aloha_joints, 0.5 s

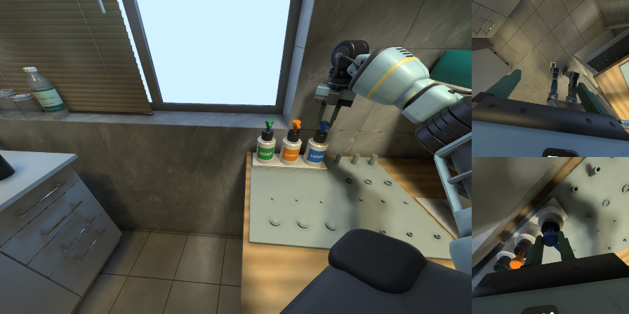R joints 137 70 -86 64 -94 108 -121, 498 -615 205, 2 -1 -100, -91 -42 -1, 28. L joints 15 136 53 113 141 -94 53, 360 238 350, 0 0 -100, 0 -100 0, 110. Torso joints 341. Base. Head -33 36. Camera 207 -45 457, 68 -44 -59, -54 -84 0
[0.267, 2.366, 0.927, 1.966, 2.460, -1.647, 0.927, 1.00, 2.392, 1.224, -1.500, 1.122, -1.635, 1.887, -2.113, 0.26, 0.341, 0.000, 0.000, 0.000, -0.574, 0.637]

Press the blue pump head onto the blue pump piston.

[0.269, 2.364, 0.928, 1.966, 2.461, -1.649, 0.927, 1.00, 2.408, 1.209, -1.493, 1.096, -1.641, 1.923, -2.123, 0.00, 0.340, 0.000, 0.000, 0.000, -0.574, 0.637]
